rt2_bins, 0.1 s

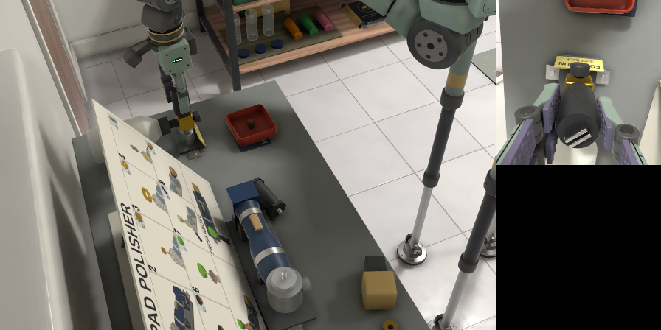R 751 13 126, 0 0 -100, -31 95 0, 33. Camera 669 914 884, -3 -68 -74, -99 12 -7

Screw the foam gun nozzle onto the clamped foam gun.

0 128 128 128 126 128 86 205
